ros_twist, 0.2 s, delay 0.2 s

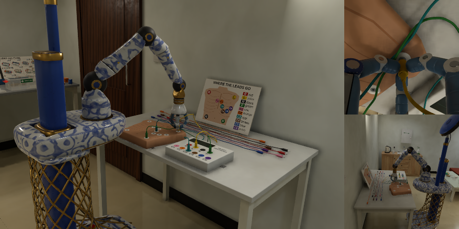R 484 -165 64, 0 -1 -100, 12 -99 1, 10, tips 0 -11 133, 13 8 133, -11 6 133. Base. Camera -713 -1258 614, 69 66 -28, 70 -72 3

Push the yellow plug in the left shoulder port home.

twist: {linear: {x: 0.001, y: 0.000, z: -0.002}, angular: {x: 0.00, y: 0.00, z: 0.00}}
gripper: {position: 0.000}
thumb: {thumb_x: 0.000, thumb_y: 0.017, thumb_z: -0.011}
index: {index_x: -0.021, index_y: -0.010, index_z: -0.021}
middle: {middle_x: 0.022, middle_y: -0.011, middle_z: -0.020}
cmd_vel: {linear: {x: 0.000, y: 0.000}, angular: {z: 0.00}}
